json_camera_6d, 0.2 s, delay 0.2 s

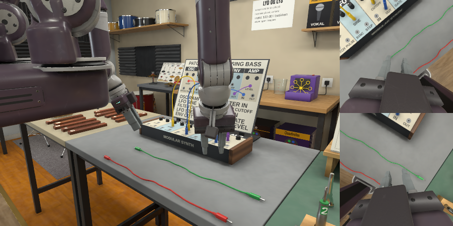R 115 92 623, 9 79 60, 100 -6 -7, 32. L -119 42 846, 47 85 25, -4 31 -95, 32. Base. Camera 363, -2 -97 -25
{"right": {"position": [0.115, 0.092, 0.623], "rotation": [0.019, -0.604, 0.797, 0.996, -0.061, -0.070], "gripper": 0.032}, "left": {"position": [-0.119, 0.042, 0.846], "rotation": [0.882, -0.434, -0.182, -0.045, 0.308, -0.950], "gripper": 0.032}, "base": [0.000, 0.000, 0.000]}

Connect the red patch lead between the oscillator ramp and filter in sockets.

{"right": {"position": [0.113, 0.116, 0.561], "rotation": [-0.267, -0.201, 0.942, 0.960, -0.144, 0.241], "gripper": 0.032}, "left": {"position": [-0.174, 0.055, 0.832], "rotation": [0.941, 0.019, -0.337, -0.327, 0.300, -0.896], "gripper": 0.032}, "base": [0.000, 0.000, 0.000]}
